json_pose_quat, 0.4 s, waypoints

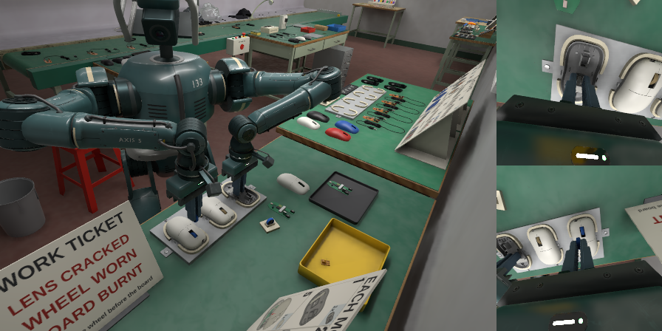R 444 -66 104, -1 -1 -100, 41 -91 1, 6. L 327 113 30, 0 0 -100, 41 -91 0, 12. Base. Camera 931 -212 601, -71 41 -57, 46 89 7
{"right": {"position": [0.444, -0.066, 0.104], "rotation": [0.004, 0.978, 0.210, -0.004], "gripper": 0.006}, "left": {"position": [0.327, 0.113, 0.030], "rotation": [0.000, 0.978, 0.209, 0.001], "gripper": 0.012}, "base": [0.000, 0.000, 0.000]}

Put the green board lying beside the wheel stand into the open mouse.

{"left": {"position": [0.352, 0.134, 0.083], "rotation": [0.001, 0.978, 0.208, 0.001], "gripper": 0.035}}
